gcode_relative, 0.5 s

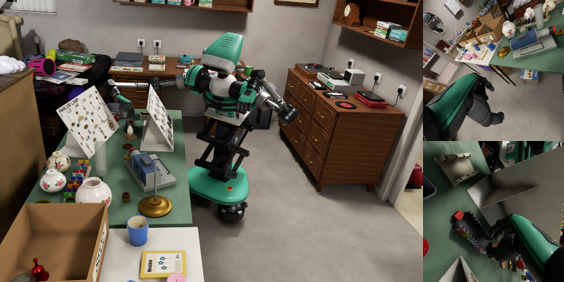R 521 -447 821, 37 31 -88, -62 78 1, 22, tips 15 28 125, 24 65 126, 6 65 125, -10 40 66, -21 39 59. L 478 325 1045, 1 -1 -100, -100 -1 -1, 37, tips 15 -11 124, 15 -83 126, 6 -43 74, -10 -40 66, -21 -39 60. Base. Camera 1935 965 1701, -78 -43 -46, -52 85 8

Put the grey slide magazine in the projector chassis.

T1 G91 G1 X2.2 Y-6.1 Z-11.1 A0.0 B0.0 C0.0 S21.6
T2 G91 G1 X0.0 Y0.0 Z0.0 A0.0 B0.0 C0.0 S37.3
